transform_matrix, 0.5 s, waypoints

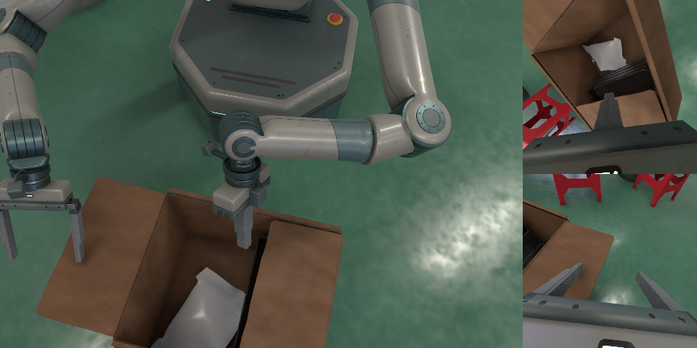R 803 -312 340, 63 8 -77, 20 -98 6, 128. L 699 95 374, 43 9 -90, -86 35 -38, 0. Camera 954 177 1231, -43 -8 -90, -20 98 1
right matrix: 0.753 0.199 0.627 0.803 0.189 -0.978 0.083 -0.312 0.630 0.056 -0.774 0.340; gripper: 0.128
left matrix: -0.284 -0.856 0.432 0.699 -0.930 0.355 0.093 0.095 -0.233 -0.375 -0.897 0.374; gripper: 0.000

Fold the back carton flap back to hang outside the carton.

right matrix: 0.782 0.212 0.586 0.797 0.028 -0.952 0.306 -0.279 0.622 -0.223 -0.750 0.211
left matrix: -0.345 -0.756 0.556 0.741 -0.813 0.537 0.225 0.097 -0.469 -0.374 -0.800 0.357
